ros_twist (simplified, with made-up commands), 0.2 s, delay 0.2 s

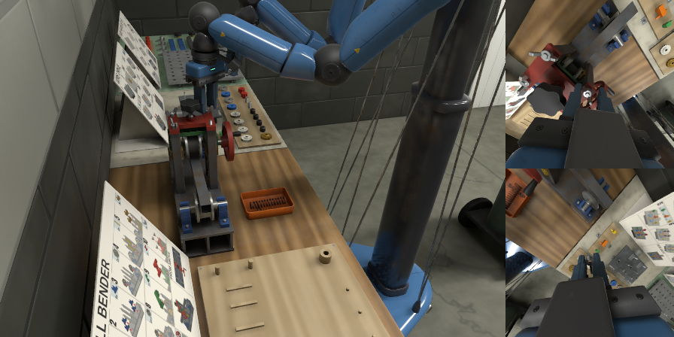R 462 -234 307, 26 0 -97, 78 -59 21, 15. L 569 -38 290, 3 -1 -100, -80 -60 -2, 31. Base. Camera 692 954 758, -21 -80 -56, -97 24 1

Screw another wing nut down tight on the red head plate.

right_twist: {linear: {x: 0.000, y: 0.000, z: 0.000}, angular: {x: 0.00, y: 0.00, z: 0.00}}
right_gripper: {position: 0.000}
left_twist: {linear: {x: 0.002, y: 0.002, z: 0.000}, angular: {x: 0.04, y: 0.02, z: 0.00}}
left_gripper: {position: 0.000}
cmd_vel: {linear: {x: 0.000, y: 0.000}, angular: {z: 0.00}}
